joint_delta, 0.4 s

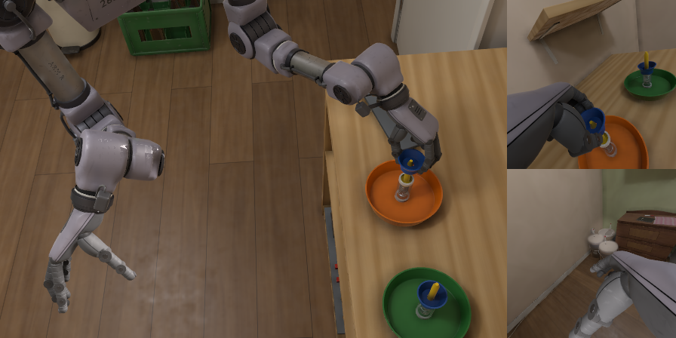R joints 2 -7 126 -48 -99 105, 411 -372 293, 62 -12 -78, -34 -93 -13, 96, tips 15 -12 123, 26 105 124, 5 106 125, -16 106 122, -40 102 103. L joints 6 0 101 -4 -64 25, 543 271 148, 15 -18 -97, -93 -35 -8, 31, tips 15 -24 123, 23 -71 125, 5 -69 125, -12 -43 56, -28 -40 51. Torso joints 735. Base. Camera 892 -352 1132, -47 31 -82, 65 76 -8

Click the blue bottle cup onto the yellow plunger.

L487499439494577506485t508450473i497531489m500527487r500500500l500500500 B500500500
